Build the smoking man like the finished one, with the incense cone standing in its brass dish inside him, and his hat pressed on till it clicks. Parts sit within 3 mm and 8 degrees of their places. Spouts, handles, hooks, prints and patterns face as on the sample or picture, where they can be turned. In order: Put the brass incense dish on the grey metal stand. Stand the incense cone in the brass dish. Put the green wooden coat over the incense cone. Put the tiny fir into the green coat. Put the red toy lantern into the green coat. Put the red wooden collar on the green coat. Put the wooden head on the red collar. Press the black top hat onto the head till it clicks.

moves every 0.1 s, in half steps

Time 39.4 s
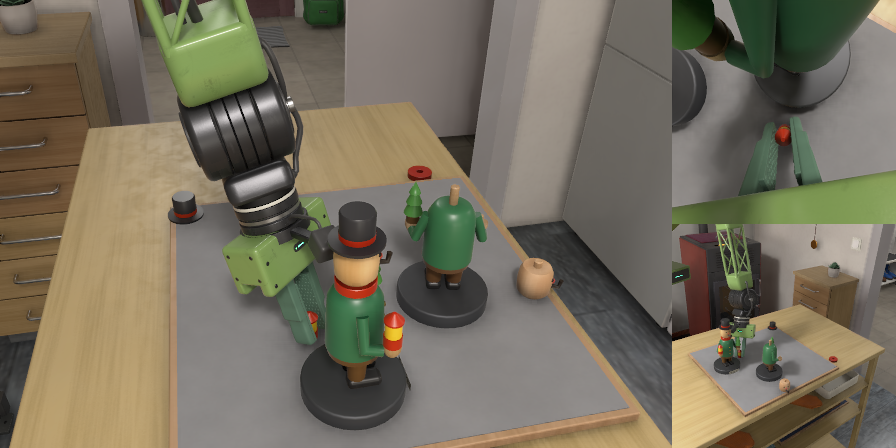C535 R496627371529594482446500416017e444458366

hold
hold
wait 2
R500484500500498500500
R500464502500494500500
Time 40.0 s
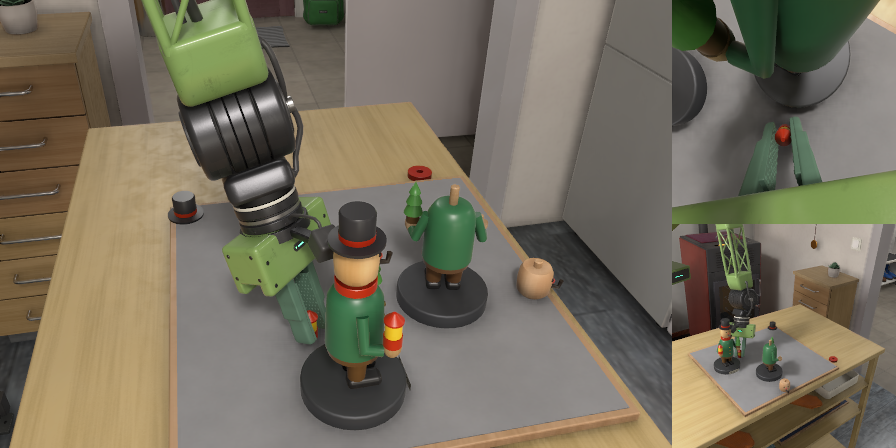C535 R496626371529594482447500415017e444457365

R502438504500488500500
R506422505500480500500
R515412507500472502500
R519410511500468502500
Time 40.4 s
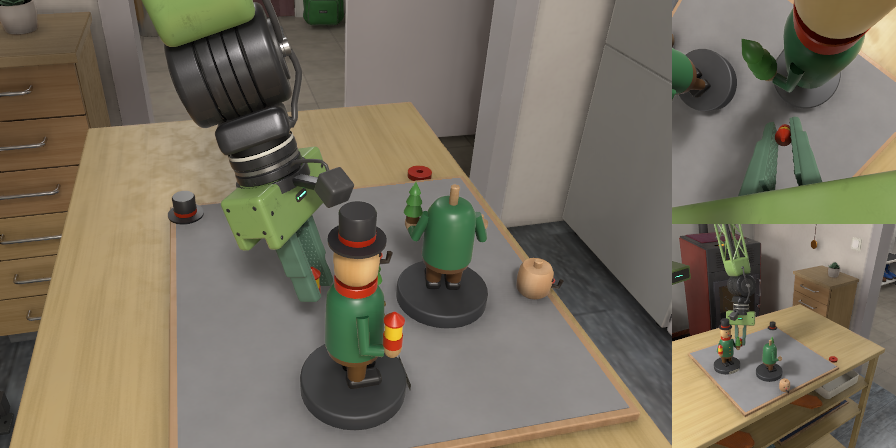C535 R498610372531594486459500409017e436445360

R525420514500468500500
R528428518500468500500
R534440519500468500500
R536450519500470500500
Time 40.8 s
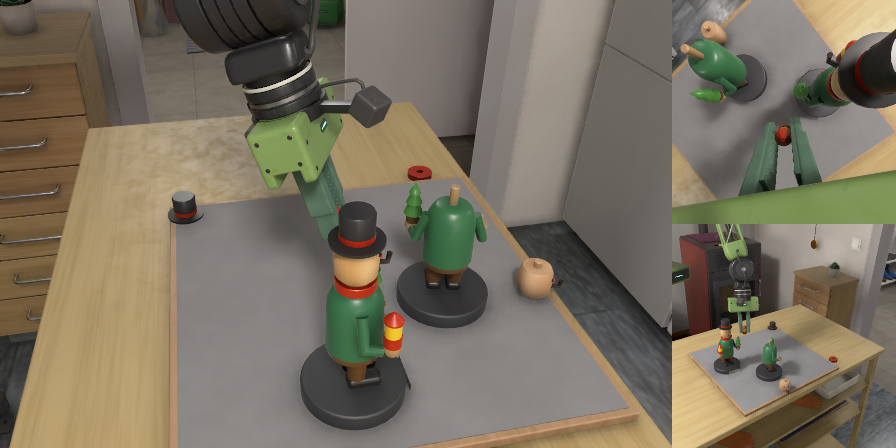C535 R504595376533594494481500402017e429436355

R538456521500472500500
R542464523500472500500
R544470525500470500500
R548476526500470500500
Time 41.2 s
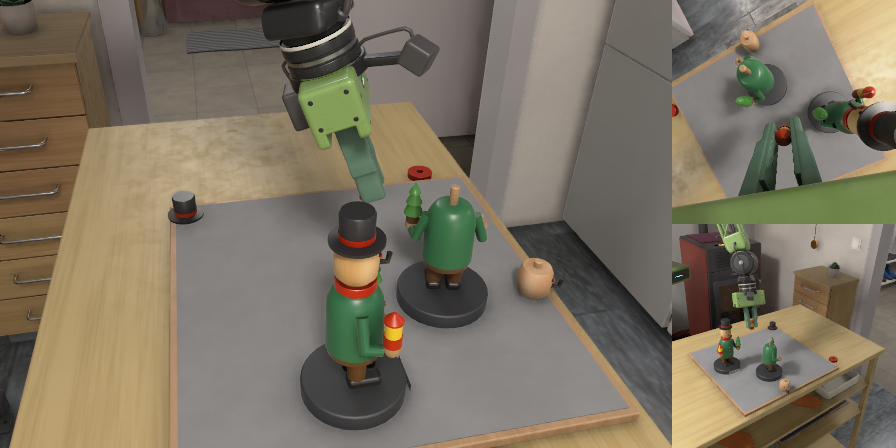C535 R513586380534594500502500400017e429434352

R552480526502470500500
R556488528502470500500
R561492531500470500500
R563496535500468498500
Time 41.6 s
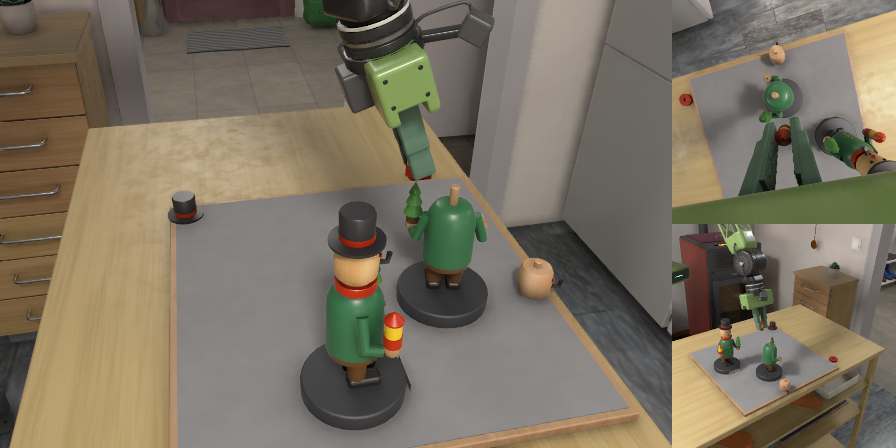C535 R524583386532594508523500403017e433437351

R565502535500468498500
R563512533500470500500
R555522530500474500500
R544532525500478498500
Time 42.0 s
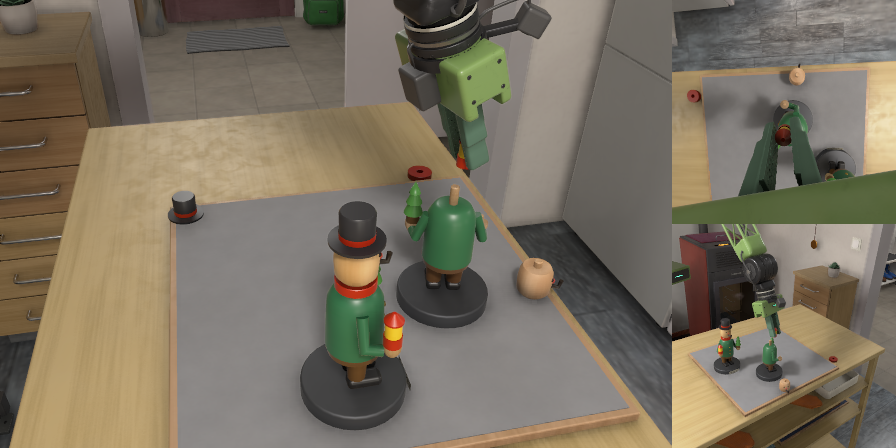C535 R537585393530594514544500410017e441446352

R534542517502480498500
R525548514502482500500
R517548507500486500500
R506540504500490500500
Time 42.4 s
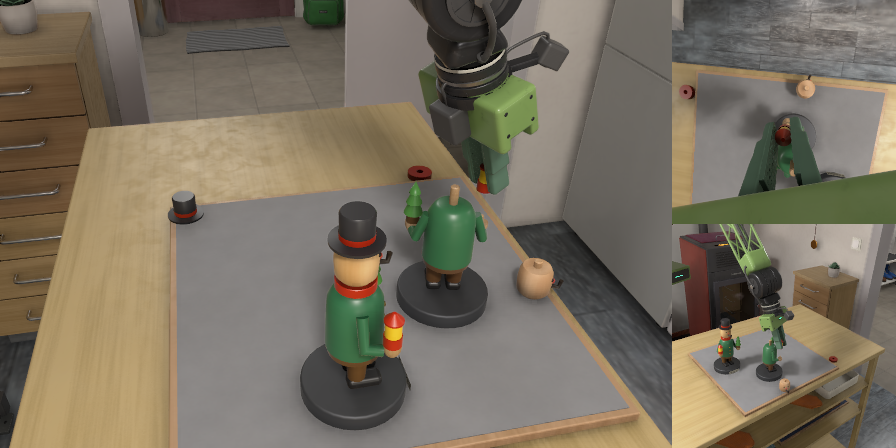C535 R543595396528594519555500417017e448455353

R500530502
R500518500
R500508500
hold
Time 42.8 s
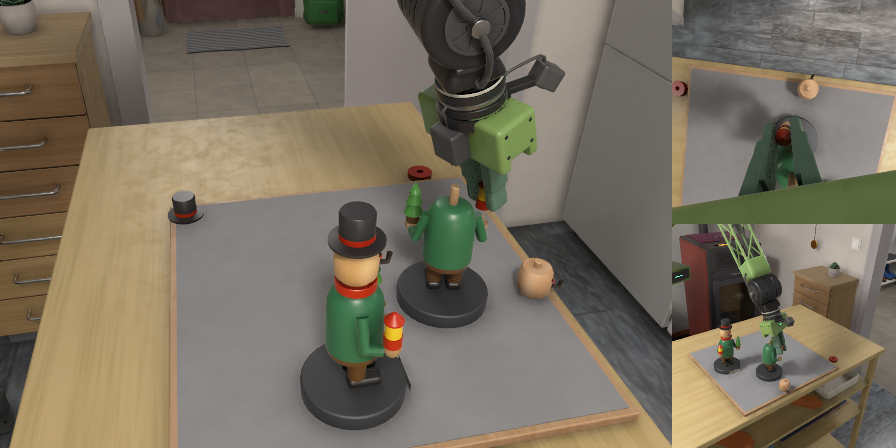C535 R543599396528594519557500418017e450458354

hold
hold
R498506500498500498500
R498514500498500496500
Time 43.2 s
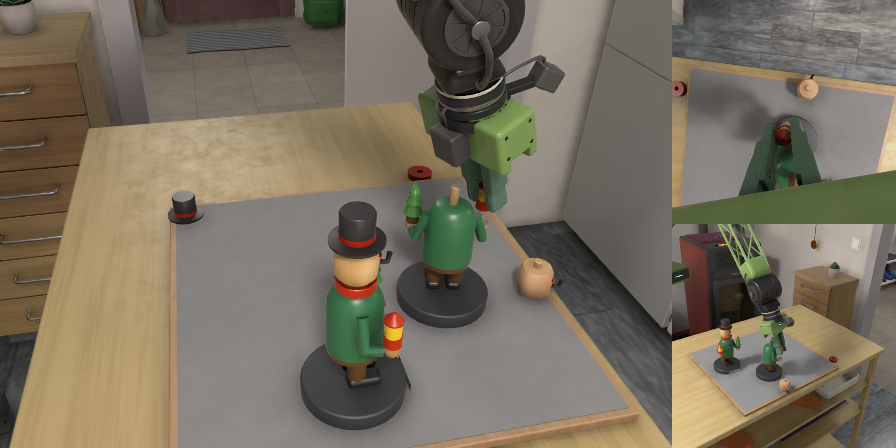C535 R543600396528594519557500418017e450458354

R500516500498500498500
R500514498
hold
hold
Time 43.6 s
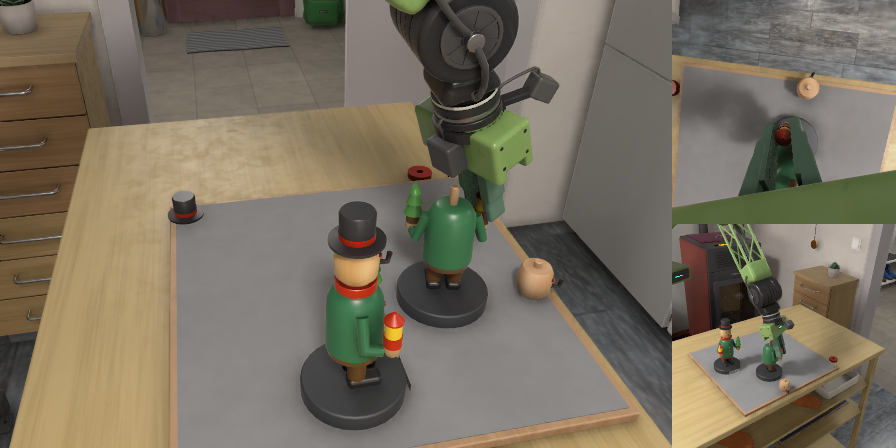C535 R543603396529594518557498418017e450460355

R500500500
hold
R500502500
R500506500
R500510500
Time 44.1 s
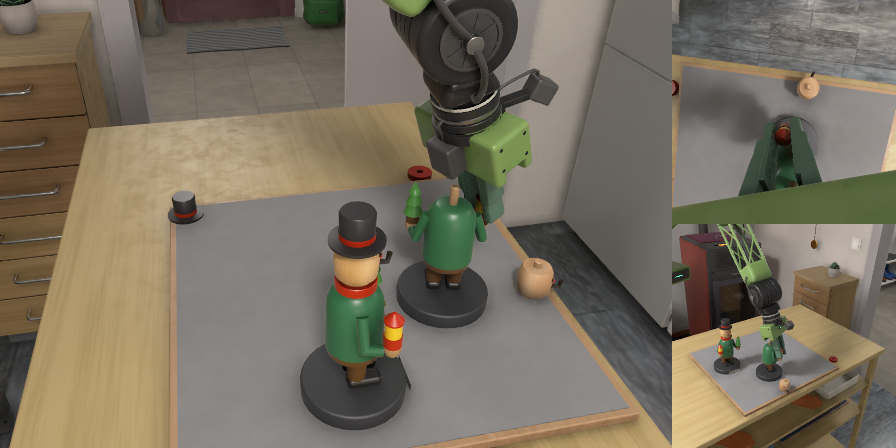C535 R543603396529594518557498418017e451460355

R500508500
R500502500500500500510
R500500500500500500507
hold
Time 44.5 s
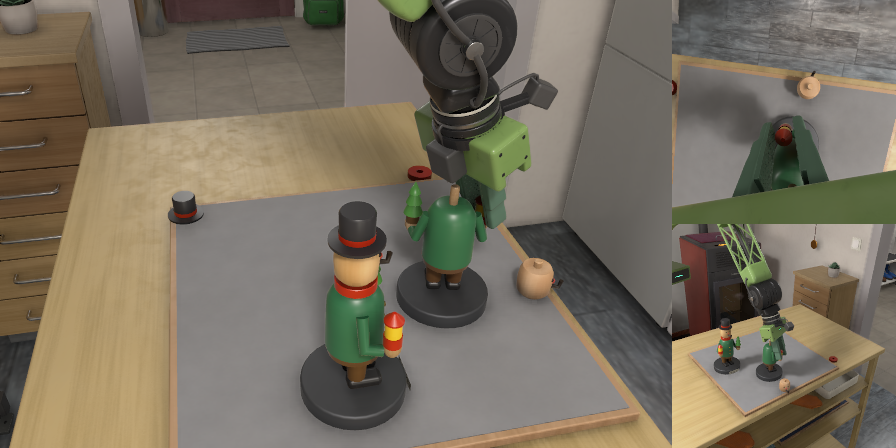C535 R543604396529594518557498418024e451461355

hold
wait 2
R500482500
R500462500
R500440504500498500500
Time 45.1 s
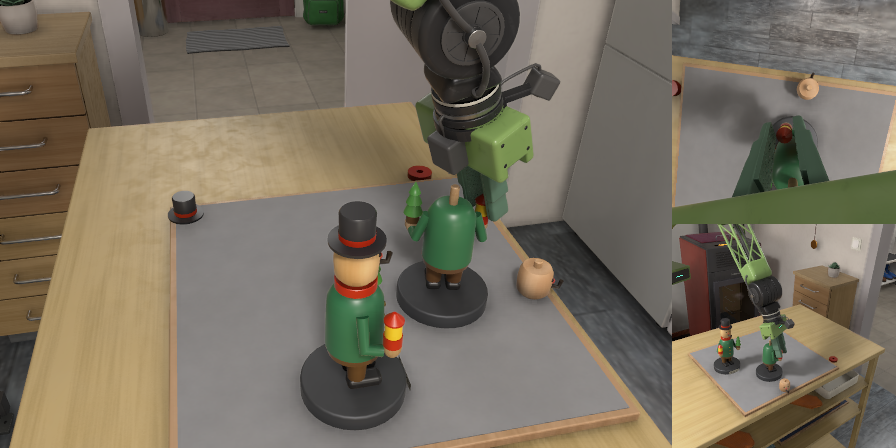C535 R543602396529594518557498418024e449459354

R503430510500494500500
R505430518500492500500
R508440525500490500500
R513458535500488500500
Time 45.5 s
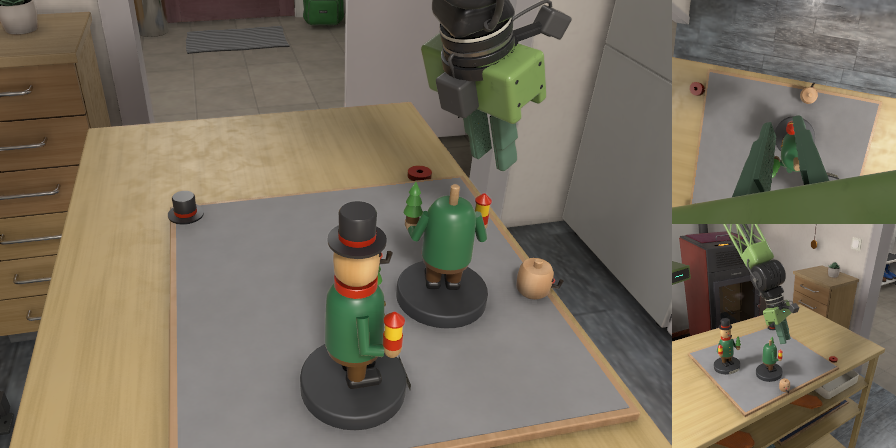C535 R544586400528594520561498421024e445452354

R516472543500488500503
R518492553500486500503
R521512562500484500506
R522530568500482500500
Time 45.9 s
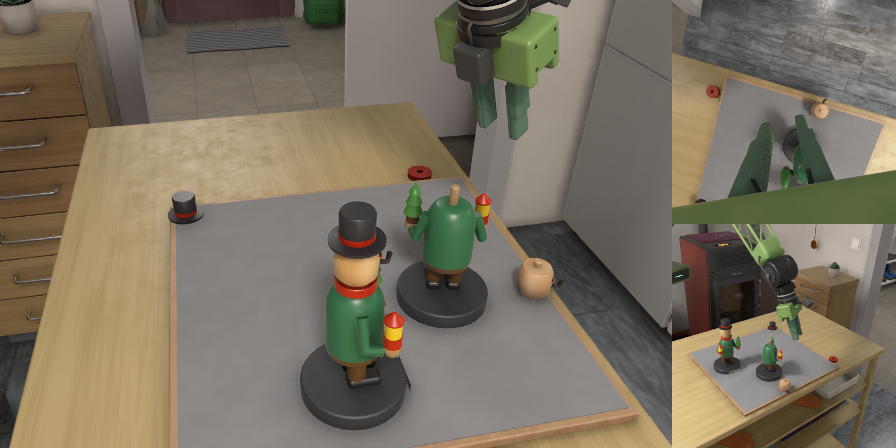C535 R548584410525594522569498428033e446457359

R520542573500478500510
R517552581502474500500
R509558588502470500509
R499560590502468500500
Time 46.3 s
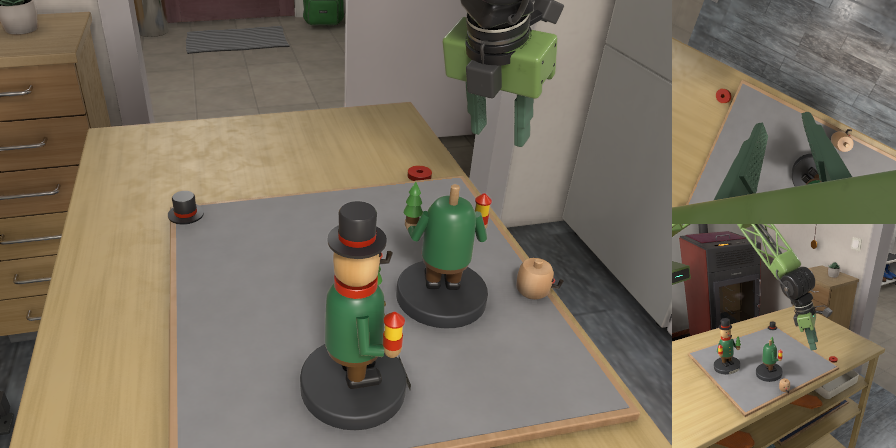C535 R552594427520594527581499442049e452471368

R487560589502468500500
R475560588502470500500
R465558583502472500500
R456558582500472500500
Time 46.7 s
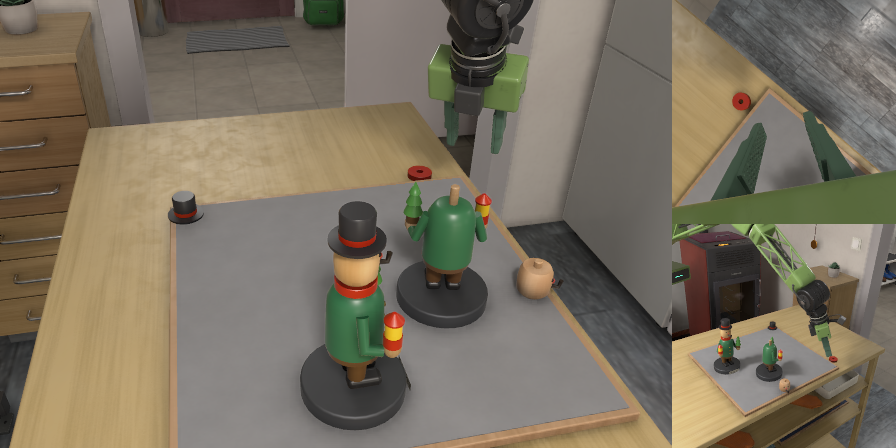C535 R547607446513594531592500462049e454485379

R450556578500474500500
R450554572502478500500
R455548562502482500500
R466538549502486500500
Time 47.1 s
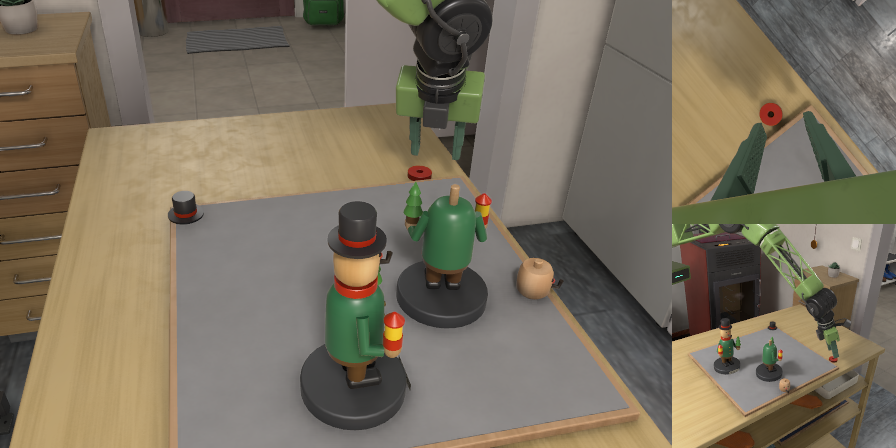C535 R537618461508594533597500478049e452493389

R477532534500490500500
R488522519
R495514510500498500500
R498506504
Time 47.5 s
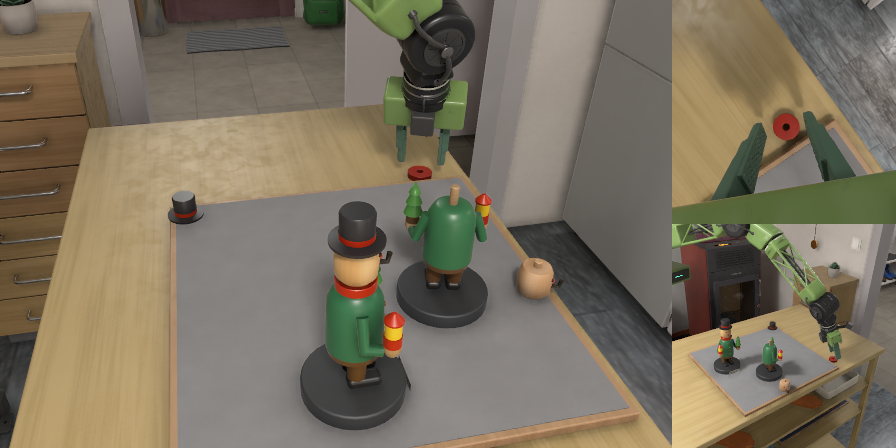C535 R534623467507594534598499482049e451498392

hold
hold
R500512498
R500522498500500502500
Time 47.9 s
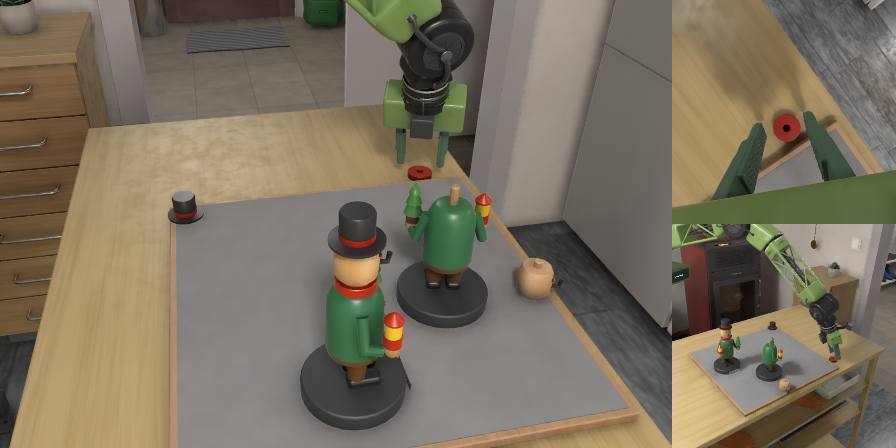C535 R534625467506594534598500482049e451498392

R500524498
R500518500
R498512500
R500510500
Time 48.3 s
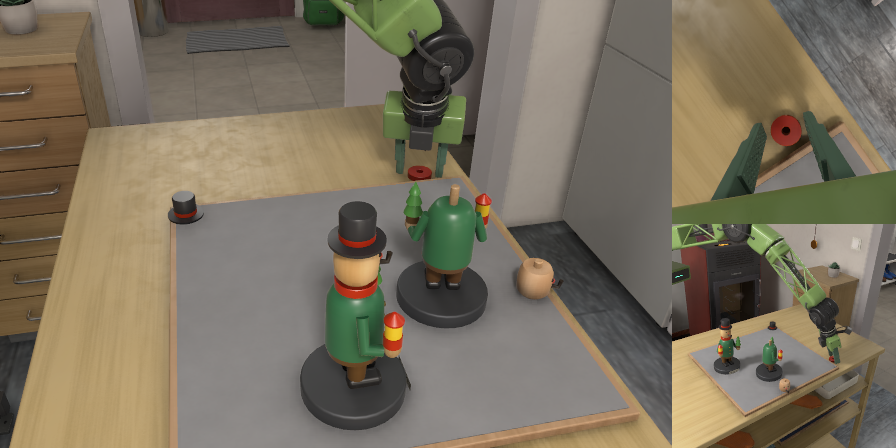C535 R533629467506594534598500482049e452501393

hold
hold
R500500500500500500483
hold
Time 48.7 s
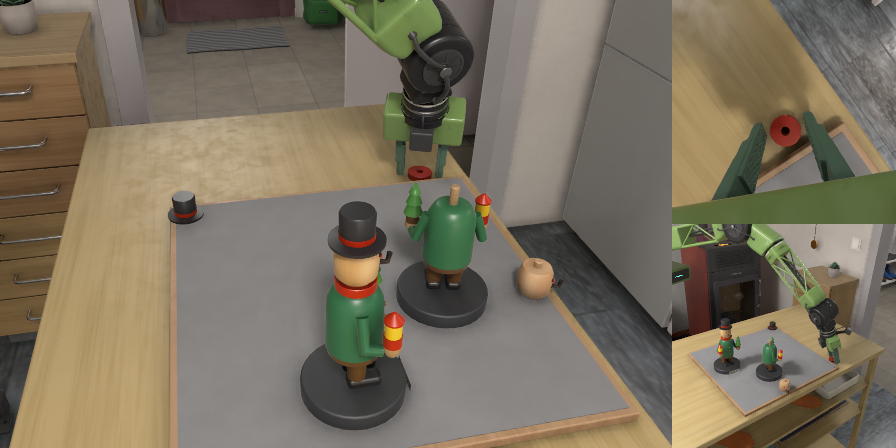C535 R534629466506594534598500482048e452502393

hold
hold
hold
hold
R500500500500500500495
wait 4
R500484500
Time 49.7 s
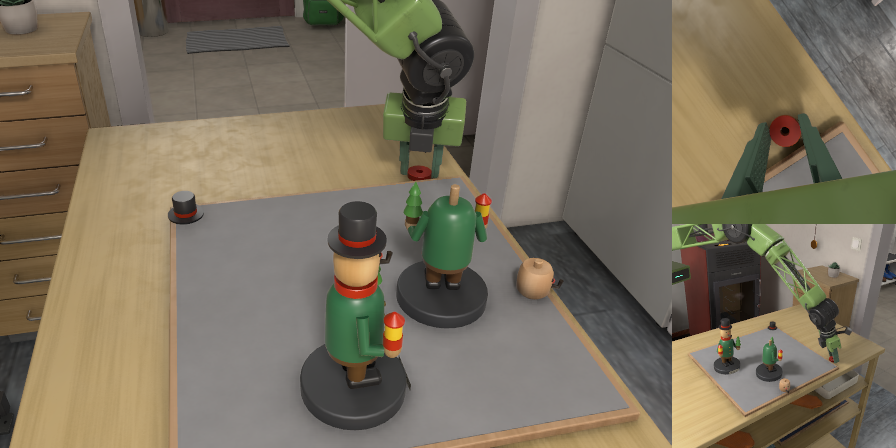C535 R534629466506594534598500482036e452502393

R500466498500504500500
R501450486500510500500
R500446472500516500500
R502442452500522500500
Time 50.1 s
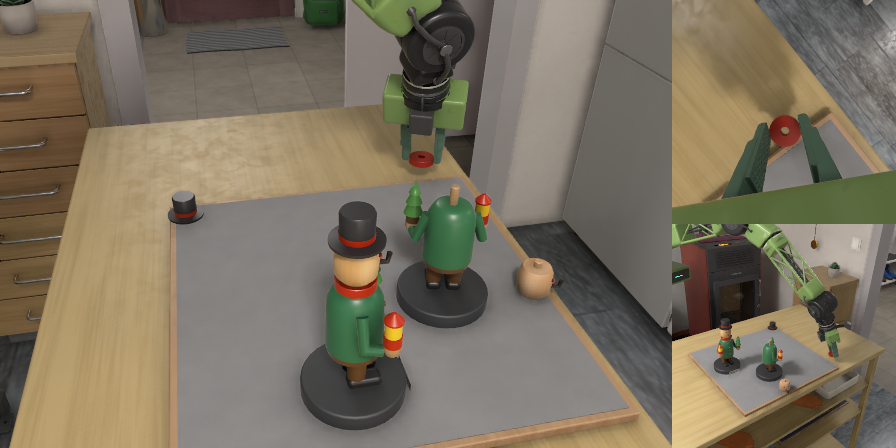C535 R534621464508594533597500476036e450493390

R501440436498530500500
R502444428498536500500
R502452428500536500500
R502458430500536500500
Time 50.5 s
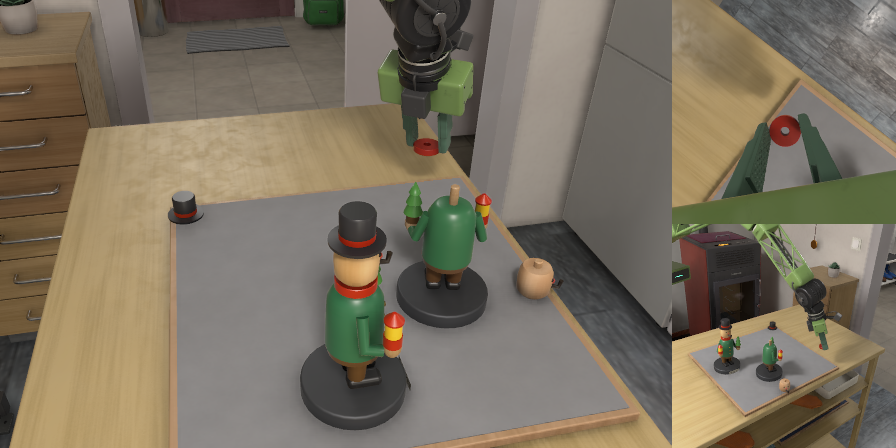C535 R534609449516594531588500453036e447477382

R502462430498538500500
R502464432498538502500
R502466432500536502500
R502470432500536500500
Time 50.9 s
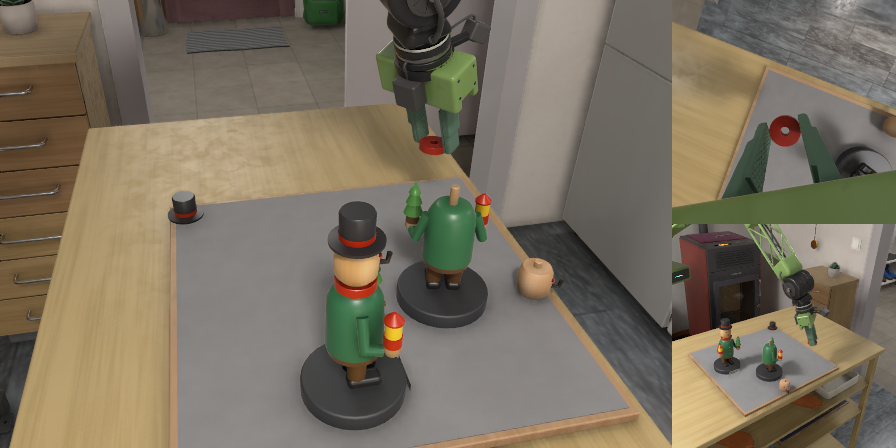C535 R534601434523594525572501431036e444465375

R501468434498538500500
R501468434498538500500
R502466430498538500500
R500466428500538500500
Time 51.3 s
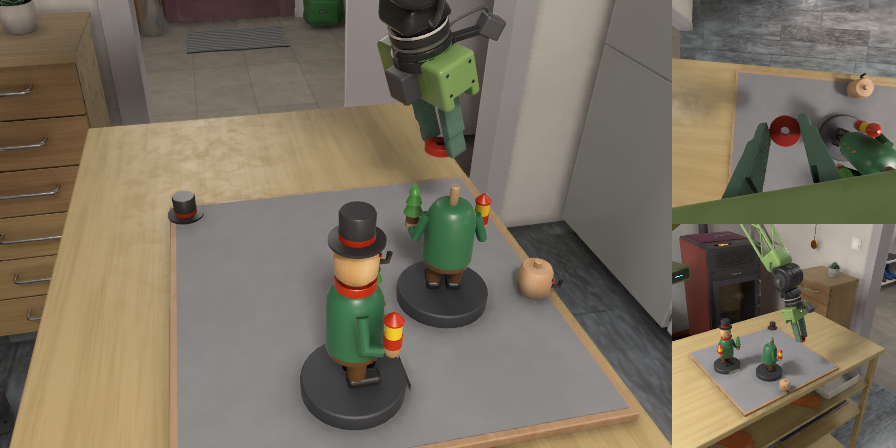C535 R534594420529594517551500414036e441456369

R500464426500538500500
R500464422498536500500
R499462416498536500500
R499468416500534500500
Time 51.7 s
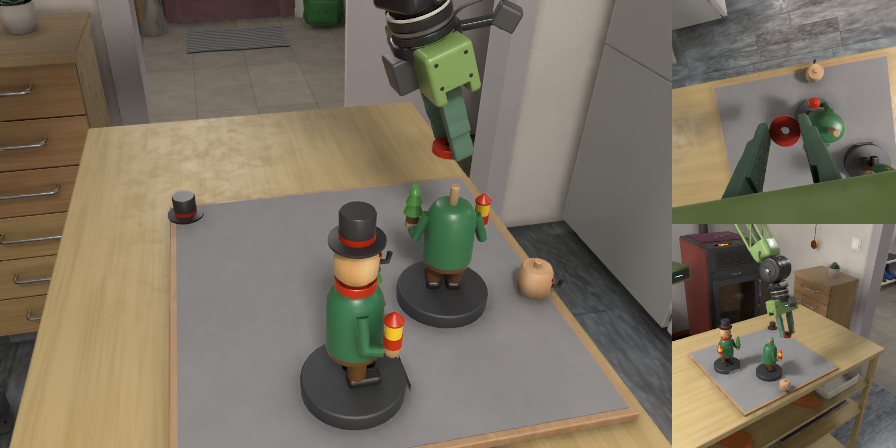C535 R534587405533594510529500404036e438447361

R500474420500530500500
R499492436498520502500
R499506458498512502500
R500516480500506500500
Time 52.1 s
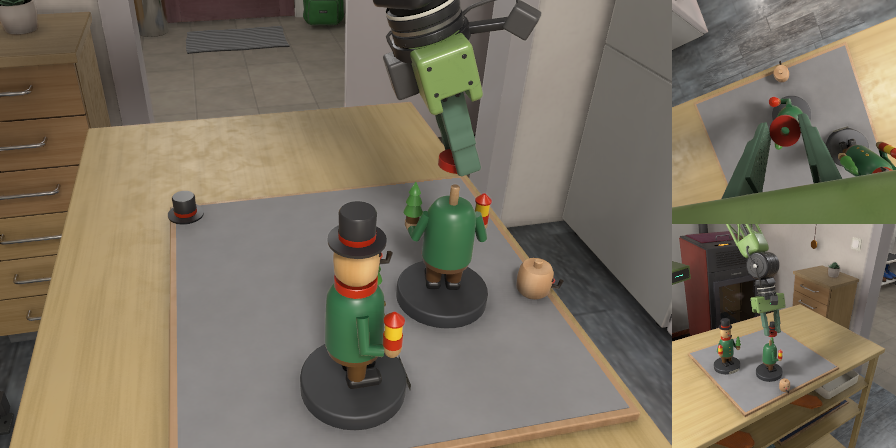C535 R534584390533594503510500400036e437443354

R501516492500504500500
R500508498
hold
hold
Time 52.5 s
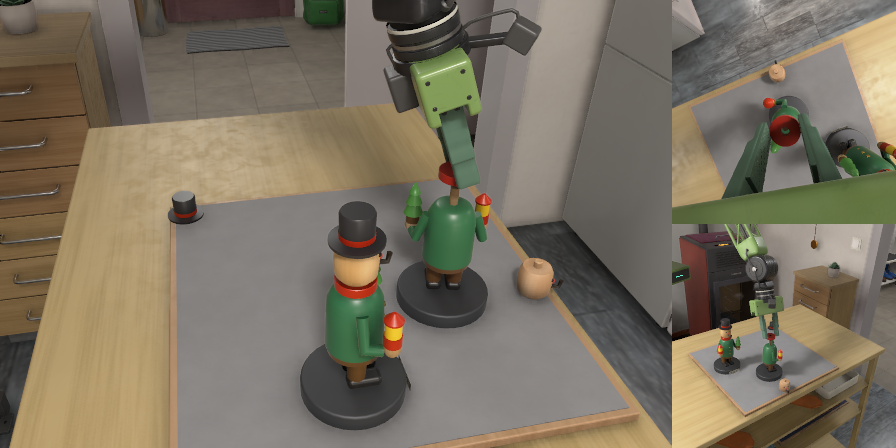C535 R534586389533594502508500400036e438444354

hold
R500510502502496500500
R500516504502494500500
R500518502
